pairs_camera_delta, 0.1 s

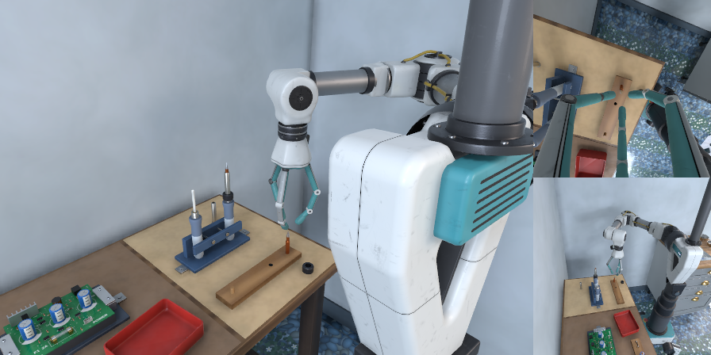R 51 98 837, -1 90 44, 59 36 -72, 28, tips 0 -21 199, 18 10 199, -17 10 200. Base. Camera 564, 1 -90 -44

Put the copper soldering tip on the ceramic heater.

position x=-1 y=+13 z=+8 grip=+1 thumb thumb_x=+0 thumb_y=-1 thumb_z=+0 index index_x=+0 index_y=+0 index_z=+0 middle middle_x=+0 middle_y=+0 middle_z=+0 | base forward=+0 left=+0 turn_left=+0.0
